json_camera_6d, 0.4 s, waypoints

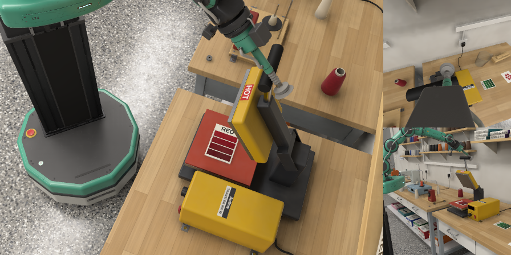R 197 -74 895, 60 69 41, -53 72 -45, 40. Camera 1206, 8 -49 -87
{"arm": {"position": [0.197, -0.074, 0.895], "rotation": [0.605, -0.055, -0.794, -0.528, 0.720, -0.452], "gripper": 0.040}}

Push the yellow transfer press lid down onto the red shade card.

{"arm": {"position": [0.123, -0.076, 0.945], "rotation": [0.576, -0.065, -0.815, -0.547, 0.710, -0.444], "gripper": 0.040}}
